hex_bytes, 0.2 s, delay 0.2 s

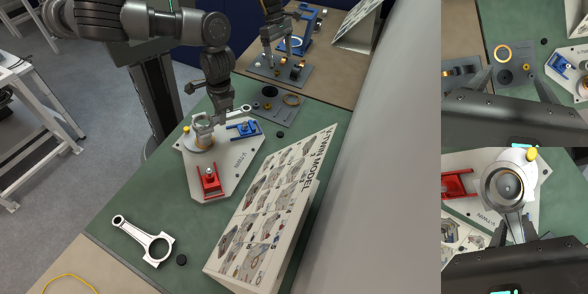R -16 572 540, 0 100 0, -36 0 93, 32. L 204 507 769, 25 91 -32, -79 0 -62, 87. Base. Camera 705, -2 81 59, 100 3 0

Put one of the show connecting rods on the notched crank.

7F880E8AC7F1834800FF380080080080080080034A800800800
